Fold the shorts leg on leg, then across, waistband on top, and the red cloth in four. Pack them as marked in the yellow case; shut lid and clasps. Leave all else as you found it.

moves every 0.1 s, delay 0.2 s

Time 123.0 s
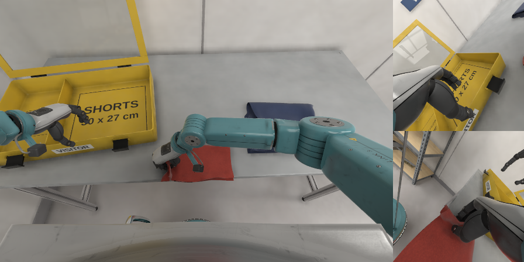C558 R476648306507600500400507496003t517541621i522559624m504559624e564581294 L411611320501600508480508402063t515492625i521415626m504414625e363548235 E500558

Rt502524488
R503505500m500490496
hold
hold
Rt501525488i496480491
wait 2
R502499500500500501500m500490496
R504497500
R505492500500500502500
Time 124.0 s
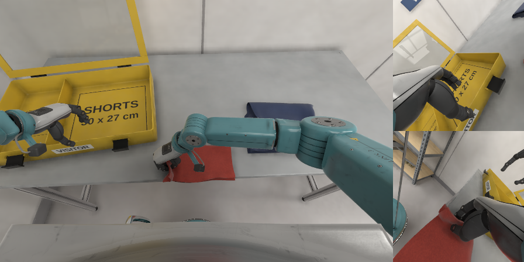C558 R476647306506600500400506496002t519541622i525558625m504559624e565581294 L411611320501600508480508402063t515492625i521415626m504414625e363548235 E500558

R505486500499499503500t501526487i495479491m501490495
R505481501499499505500
R507480501500500505500m501490495
R510480501500500506500i500478490
R513480501499500508500t503526487
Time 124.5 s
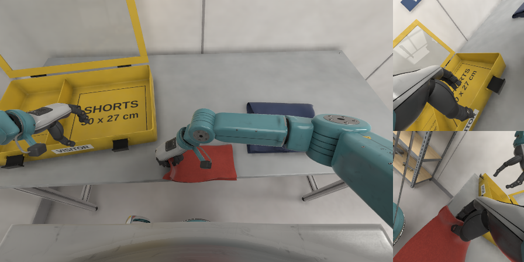C558 R479639306499600500400499495002t516541622i519558625m504557624e572579294 L411611320501600508480508402063t515492625i521415626m504414625e363548235 E500558

R516481502499500508500
R518483502499500508500
R519486502499500508500
R520491501499500508500
R521494502500500508500
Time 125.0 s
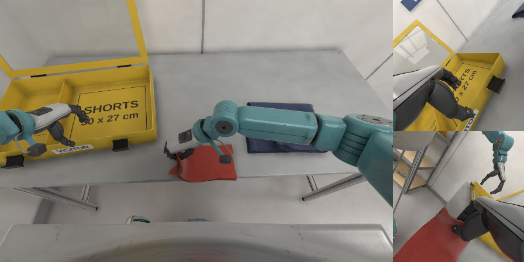C558 R487630307485599499401485495001t516542622i516558625m504557624e586577291 L411611320501600508480508402063t515492625i521415626m504414625e363548235 E500558

R523496502500500508500
R524497502499500508500
R525499502499500508500
R524500503499500508500
R523501503499500507500
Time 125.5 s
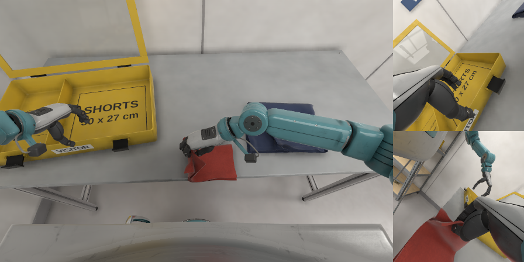C558 R499628308471596499404471495001t516542622i516559625m504557624e599577282 L411611320501600508480508402063t515492625i521415626m504414625e363548235 E500558

R523504503500500507500m501490495
R522508502500500506500
R521512502499500506500e509505484
R520514503499500506500
R519516502500500506500
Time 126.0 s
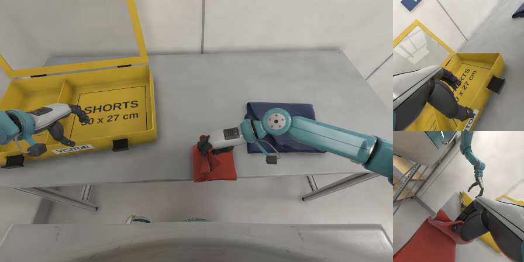C558 R510630309459591498409459496001t516542621i516559625m504557625e606579273 L411611320501600508480508402063t515492625i521415626m504414625e363548236 E500558

R517516501500500505500
R514516501500500504500
R510515501500500503500
R507512501500500502500
R505508500
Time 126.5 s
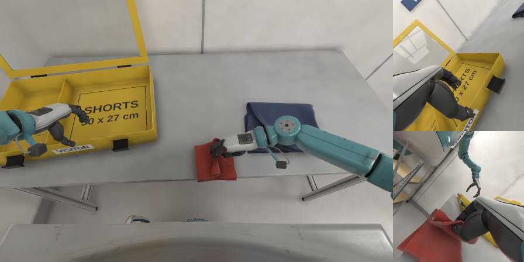C558 R518639310451587497413451496001t516542621i516559625m504557625e607584266 L411611320501600508480508402063t515492625i521415626m504414625e363548236 E500558

R503504500500500501500
hold
hold
hold
hold
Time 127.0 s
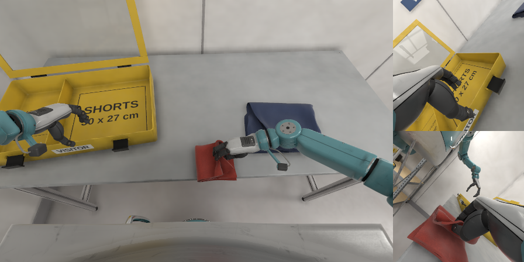C558 R520641310450587497413450496001t516542621i516559625m504557625e606585265 L411611320501600508480508402063t515492625i521415626m504414625e363548236 E500558

hold
R499500500
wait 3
R502502500
R504504500
R504505500500501500500
R504505500
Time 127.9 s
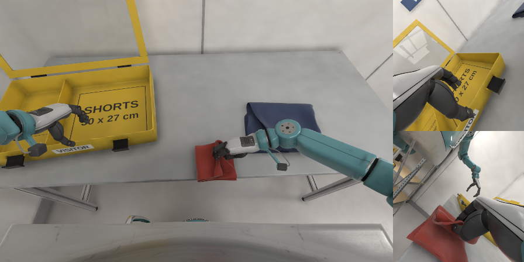C558 R520641310450587497413450496001t516542621i516559625m504557625e606585265 L411611320501600508480508402063t515492625i521415626m504414625e363548236 E500558

R503503500
hold
hold
Rt503523489i503479491m500491495
R501500500500500499500t502520491i504480492m500492496
R502499499t501513495i504485495m500495498
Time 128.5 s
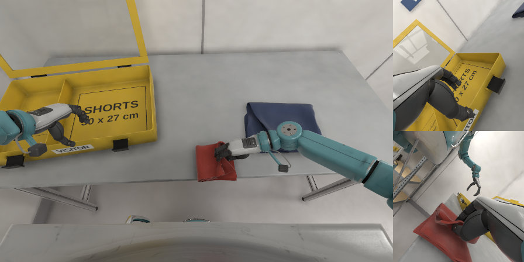C558 R521643310450587498413450496001t516542621i516559625m504557625e606586264 L411611320501600508480508402063t515492625i521415626m504414625e363548236 E500558

R503498499500500499500t500501500i504493498m501500499
R503498500500500498500t497486502i500507499m501509500
R503497500500500498500t497491502i501502499m500503500
R501495500500500497500t497486502i501508500m500508501
R500494500500499496500t499487501i500510501m500510501
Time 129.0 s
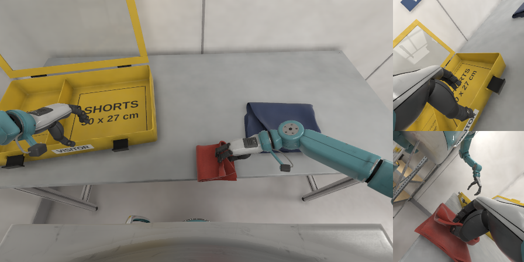C558 R523642310453588498412453497016t516532624i521562625m504563625e608584264 L411611320501600508480508402063t515492625i521415626m504414625e363548236 E500558

R499493500500499491500t500485500i500515500m500515500
R498491500501500487500i500511500e507480516
R497489500501500484500i500506500
R498487501501500484500t500498500
R497487501501500486500
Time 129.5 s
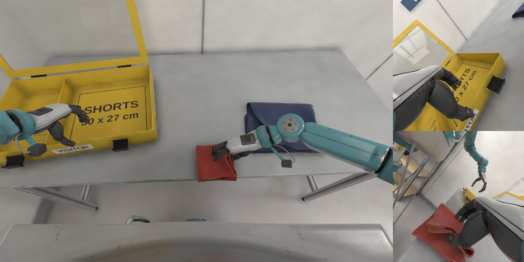C558 R523637310473596499404473495047t515516624i521577625m504578625e610576271 L411611320501600508480508402063t515492625i521415626m504414625e363548235 E500558

R497488500500500487500
R498490500500500490500
R499493501500500493500
hold
R499499500500500499500
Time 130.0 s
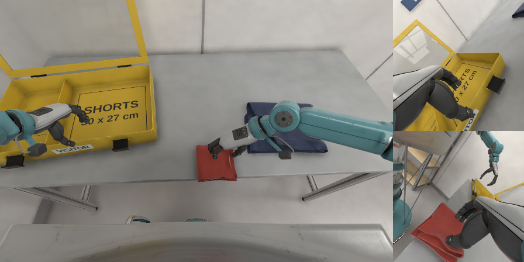C558 R522632310491600499401491495047t515516624i521578625m504578625e609570278 L411611320501600508480508402063t515492625i521415626m504414625e363548235 E500558

hold
hold
hold
B500494500
B500485500
R502500500 B501474500
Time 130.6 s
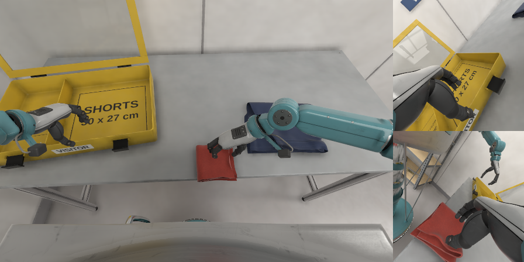C558 R522632310492600499400492495047t515516624i521578625m504578625e610569278 L411611320501600508480508402063t515492625i521415626m504414625e364548235 E500558

B501464500
B501455500
B501448500
B501442500
B501438500
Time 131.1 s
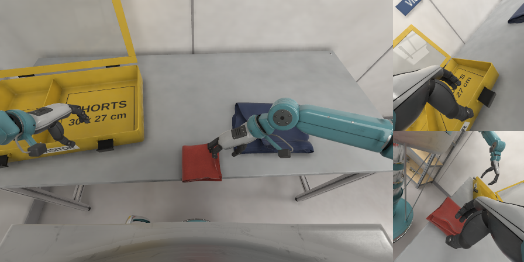C558 R522632310492600499400492495047t515516624i521578625m504578625e613569278 L411611320502600508480508402063t515492625i521415626m504414625e367548235 E500558

B501435501
B501434501
B501436500
B501439500
B501444500
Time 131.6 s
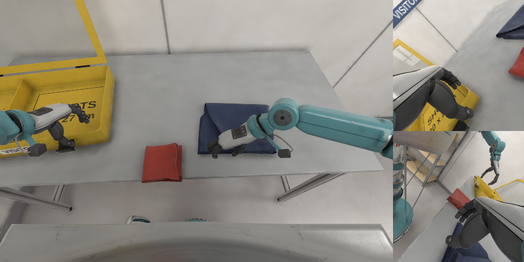C558 R522632310491600499400491495047t515516624i521578625m504578625e609569278 L411611320501600508480508402063t515492625i521415626m504414625e363548235 E500558

B501450500
B501457500
B501466500
B501476500
B500487500
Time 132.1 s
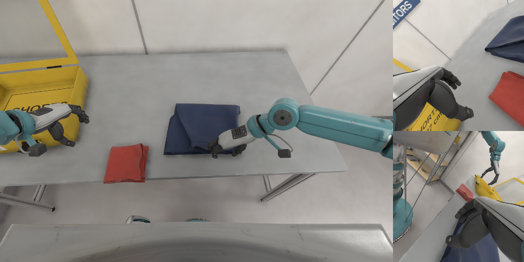C558 R522632310491600499401491495047t515516624i521578625m504578625e608569278 L411611320501600508480508402063t515492625i521415626m504414625e363548235 E500558

hold
hold
hold
hold
hold
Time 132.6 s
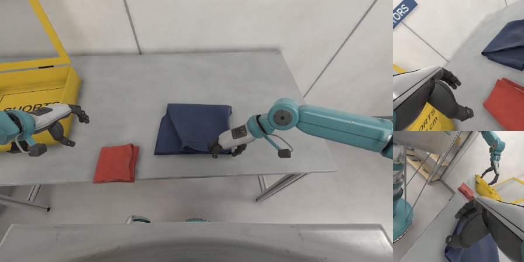C558 R522632310491600499400491495047t515516624i521578625m504578625e609569278 L411611320501600508480508402063t515492625i521415626m504414625e364548236 E500558

hold
hold
R501498503500502500500 L506500503e500496509
R502495506500505499500i500501500 L508500506e500496513
R503491511500509499500 L510500510499499500500e504522508
